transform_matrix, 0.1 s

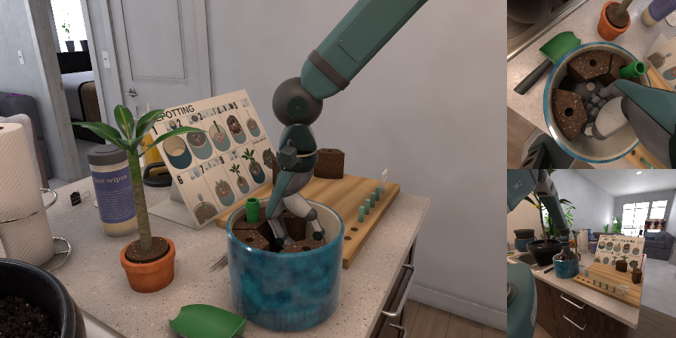R 327 431 1017, -54 -27 -80, 72 35 -60, 27, tips 15 26 124, 24 67 125, 7 67 126. Base. Camera -84 759 1358, 82 -45 -36, -49 -87 -3
matrix: -0.440 0.716 -0.542 0.327 0.898 0.350 -0.267 0.431 -0.001 -0.604 -0.797 1.017; gripper: 0.027; thumb: 0.015 0.026 0.124; index: 0.024 0.067 0.125; middle: 0.007 0.067 0.126
base: 0.000 0.000 0.000

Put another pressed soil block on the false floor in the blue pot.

matrix: -0.314 0.757 -0.573 0.324 0.949 0.250 -0.191 0.436 -0.002 -0.604 -0.797 1.017; thumb: 0.016 0.025 0.124; index: 0.024 0.068 0.125
